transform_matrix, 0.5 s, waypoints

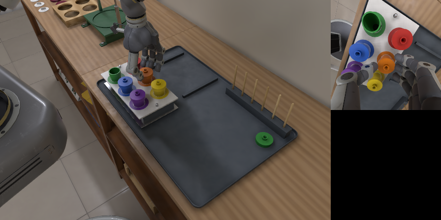R 556 139 109, 3 0 -100, 99 16 3, 44, tips 0 -33 175, 30 31 178, 0 34 178, -30 31 178. Camera 50 -412 690, 50 47 -73, 63 -77 -6
matrix: -0.159 0.987 0.027 0.556 0.987 0.159 -0.002 0.139 -0.006 0.027 -1.000 0.109; gripper: 0.044; thumb: 0.000 -0.033 0.175; index: 0.030 0.031 0.178; middle: 0.000 0.034 0.178; ring: -0.030 0.031 0.178

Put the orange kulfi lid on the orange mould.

matrix: -0.160 0.987 0.029 0.556 0.987 0.160 -0.001 0.140 -0.006 0.028 -1.000 0.106; gripper: 0.048; thumb: 0.000 -0.036 0.175; index: 0.030 0.034 0.178; middle: 0.000 0.037 0.178; ring: -0.030 0.034 0.178
